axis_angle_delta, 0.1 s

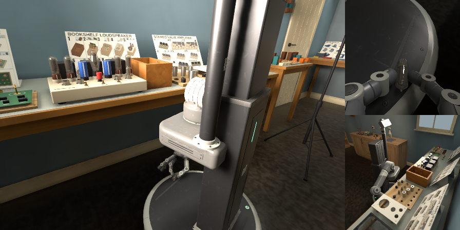R 239 -90 286, -22 76 -62, 96 28 0, 16, tips 0 -21 176, 30 111 168, 0 18 178, -30 111 168. Base. Camera -289 625 1086, 57 -71 -41, -77 -64 4

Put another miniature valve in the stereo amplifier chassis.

position: 0.0 0.0 0.6; gripper: 0.1; thumb: 0.0 0.3 -0.1; index: 0.0 0.0 0.0; middle: 0.0 -0.3 -0.1; ring: 0.0 0.0 0.0
base: 0.0 0.0 0.0
